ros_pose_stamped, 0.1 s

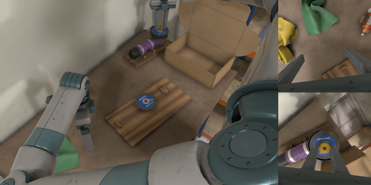R 627 -637 936, 0 0 -100, -78 -63 0, 33. L 543 95 938, 0 0 -100, 72 -69 0, 128. Base. Camera 148 402 1730, 32 -55 -77, -85 -52 2
right_pose: {position: {x: 0.6271, y: -0.6366, z: 0.9362}, orientation: {x: 0.903, y: -0.429, z: -0.001, w: 0.000}}
right_gripper: {position: 0.0332}
left_pose: {position: {x: 0.5429, y: 0.0952, z: 0.9382}, orientation: {x: -0.920, y: -0.393, z: -0.001, w: 0.000}}
left_gripper: {position: 0.1277}
base: {forward: 0.0000, left: 0.0000, turn_left: 0.000}

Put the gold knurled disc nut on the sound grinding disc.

right_pose: {position: {x: 0.6263, y: -0.6360, z: 0.9273}, orientation: {x: 0.903, y: -0.429, z: -0.001, w: 0.000}}
right_gripper: {position: 0.0014}
left_pose: {position: {x: 0.5429, y: 0.0952, z: 0.9383}, orientation: {x: -0.920, y: -0.392, z: -0.001, w: 0.000}}
left_gripper: {position: 0.1280}
base: {forward: 0.0000, left: 0.0001, turn_left: 0.000}
